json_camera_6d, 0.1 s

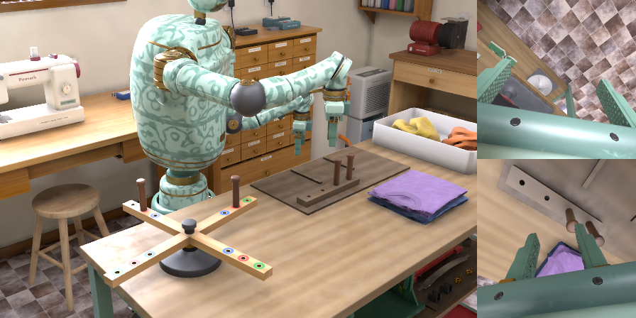R 271 -58 1563, 1 92 39, 9 -38 92, 46. L 248 -49 2176, 0 92 40, 26 -38 89, 110. Base. Camera 1552, 0 -92 -40
{"right": {"position": [0.271, -0.058, 1.563], "rotation": [-0.996, -0.029, 0.089, 0.093, -0.385, 0.918], "gripper": 0.046}, "left": {"position": [0.248, -0.049, 2.176], "rotation": [-0.966, -0.099, 0.240, 0.259, -0.384, 0.886], "gripper": 0.110}, "base": [0.000, 0.000, 0.000]}

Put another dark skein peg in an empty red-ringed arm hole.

{"right": {"position": [0.296, -0.040, 1.591], "rotation": [-0.996, -0.021, 0.091, 0.092, -0.387, 0.918], "gripper": 0.046}, "left": {"position": [0.248, -0.049, 2.177], "rotation": [-0.966, -0.098, 0.240, 0.259, -0.383, 0.887], "gripper": 0.110}, "base": [0.000, 0.000, 0.000]}
